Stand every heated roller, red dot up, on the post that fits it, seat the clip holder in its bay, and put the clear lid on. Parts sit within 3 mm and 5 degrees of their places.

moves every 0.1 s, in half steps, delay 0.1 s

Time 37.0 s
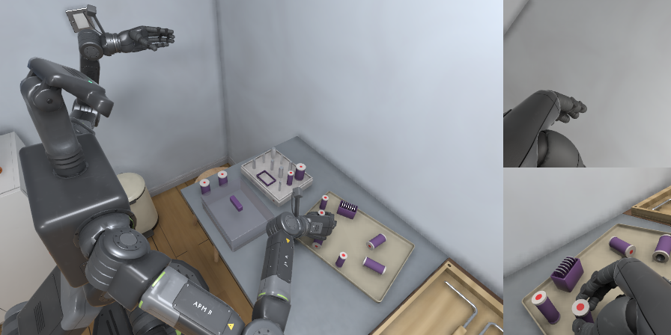C545 R552692383523564573595500470016t515531624i524561625m506563625r490540561l479539555e496657279 L420589485596512474473505404096t515512623i521394624m504394625r487393622l472396602e332655477

R492480506r500501497l500501498
R478462519500496500500
R458446536496492499500e515486521
R440434556496488501500e520486533
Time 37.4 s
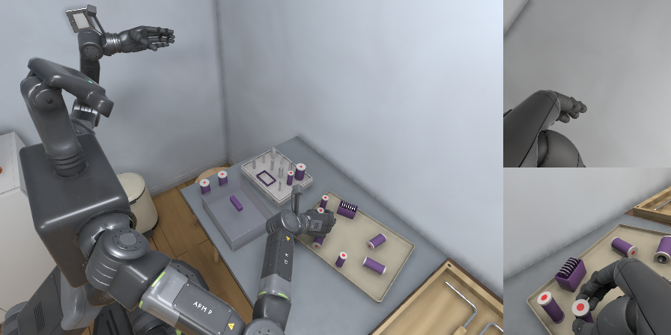C545 R550689384522564573596501471016t515531624i524561625m506563625r490541557l479540552e497656280 L420589485596512474473505404096t515512623i521394624m504394625r487393622l472396602e332655477

R426428568496486501500r499501499l500501499e524488548
R418430574496484501500e524494561
R415432578496484501500e526492570
R420442575495484503500r500502499e524492577
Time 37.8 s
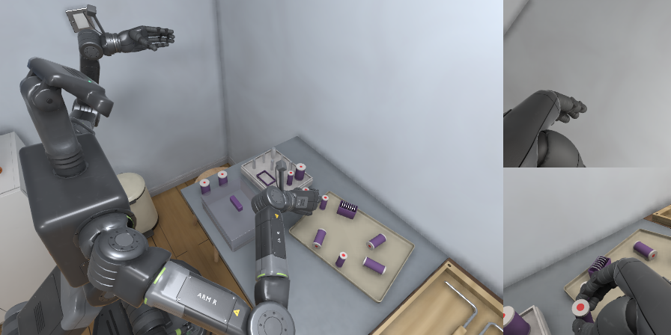C545 R537676397515567573598500480016t515531624i524561625m506563625r490542556l478541551e501654289 L420589485596512474473505404096t515512623i521394624m504394625r487393622l472396602e332655477

R429460567495486503500e517494571
R444482551498488501500e511500557
R465500529
R482510512500496500500
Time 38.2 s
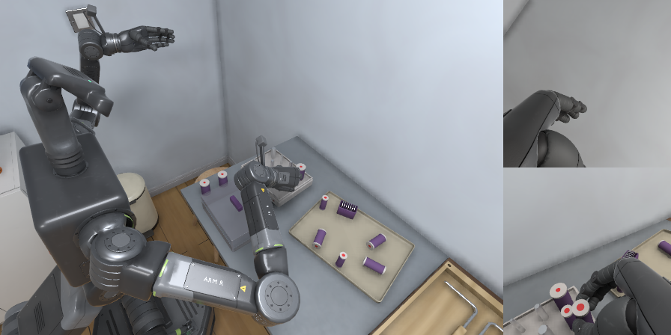C545 R522668411507569572599501489016t515531624i524561625m506563625r490543556l478541551e505653302 L420589485596512474473505404096t515512623i521394624m504394625r487393622l472396602e332655477

R493506502
hold
hold
hold
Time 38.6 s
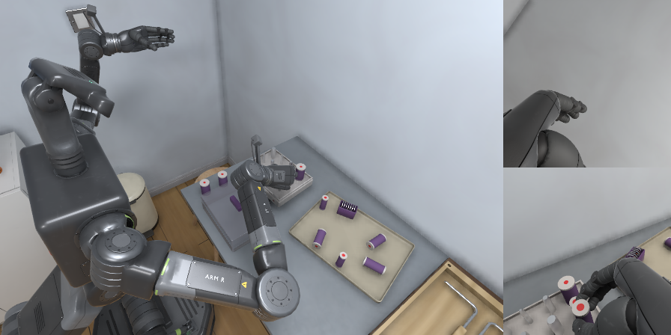C545 R520670413506569572600501491016t515531624i524561625m506563625r490543556l478541551e505654304 L420589485596512474473505404096t515512623i521394624m504394625r487393622l472396602e332655477

hold
hold
R501498496
hold
R501498496
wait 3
R499500498
R498504499498500501500
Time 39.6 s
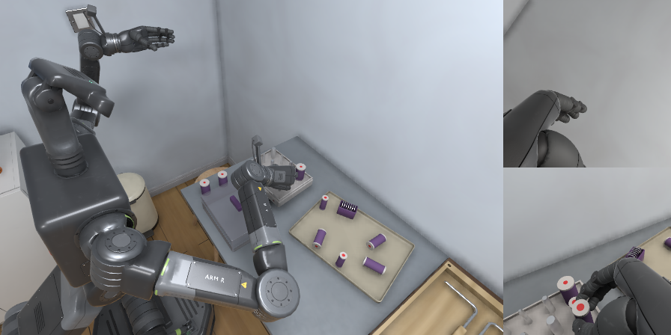C545 R520670412506569572600501491016t515531624i524561625m506563625r490543556l478541551e505654304 L420589485596512474473504404096t515512623i521394624m504394625r487393622l472396602e332655477

R498506501496500501500
R498508501t502511497
R499510498
R499512496
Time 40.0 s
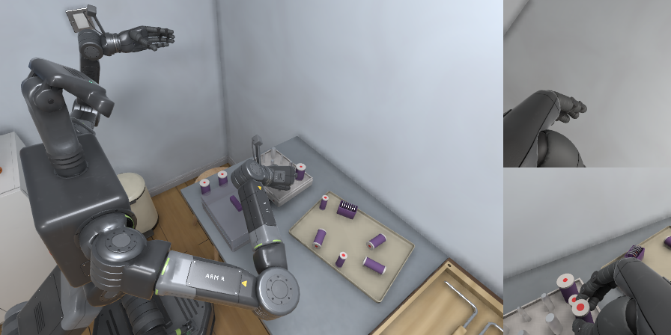C545 R520671413506571571600501491016t515531624i524561625m506563625r490543556l478541551e505654305 L420589485596512474473504404096t515512623i521394624m504394625r487393622l472396602e332655477

R501510496
R501510498
R501508498
hold
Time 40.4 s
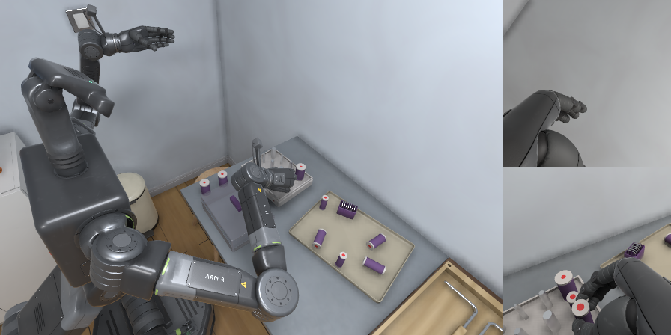C545 R520674413506571571600501491016t515531624i524561625m506563625r490543556l478541551e505656305 L420589485596512474473504404096t515512623i521394624m504394625r487393622l472396602e332655477

hold
hold
R499508498
R499522498
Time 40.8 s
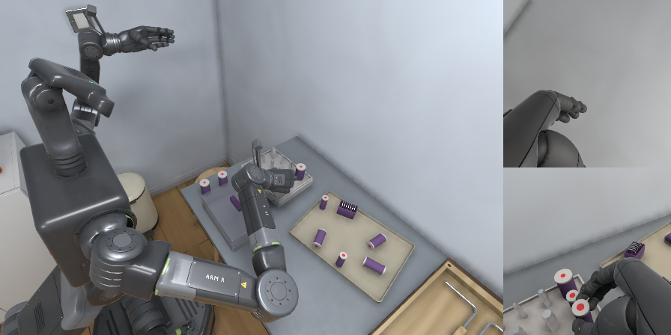C545 R520675413506571571600501491016t515531624i524561625m506563625r490543556l478541551e505656304 L420589485596512474473504404096t515512623i521394624m504394625r487393622l472396602e332655477

R499534498
R499536498
R499534498e495510496
R499528498t502508498i499496499m500497499
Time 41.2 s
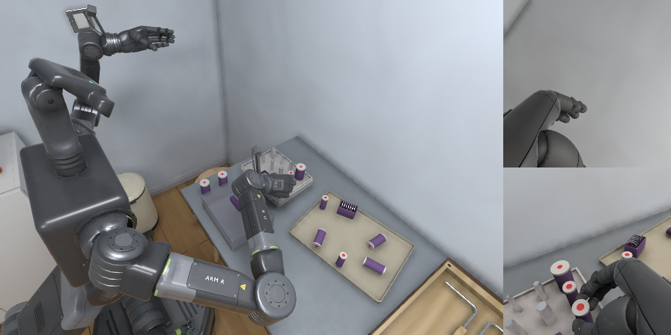C545 R520681413506571571600501491016t515531624i524561625m506563625r490543556l478541551e503659304 L420589485596512474473504404096t515512623i521394624m504394625r487393622l472396602e332655477

Rt501503500i500499500m500499500
R499506498t500499500i500501500m500501500
Rt500499500i500501500m500501500
Rt500498500i500502500m500502500
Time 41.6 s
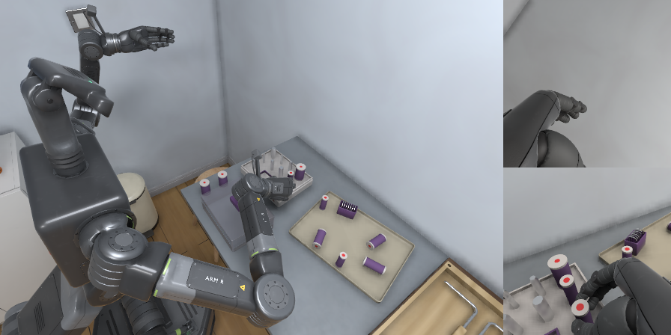C545 R520684413506571571600501491018t515530625i524563626m506564625r490543556l478541551e503660303 L420589485596512474473504404096t515512623i521394624m504394625r487393622l472396602e332655477

Rt500498500i500502500m500503500
Rt500495500i500506500m500505500r500499501l500499501
Rr500499502l501498503
Rm500503500r500498506l501498505
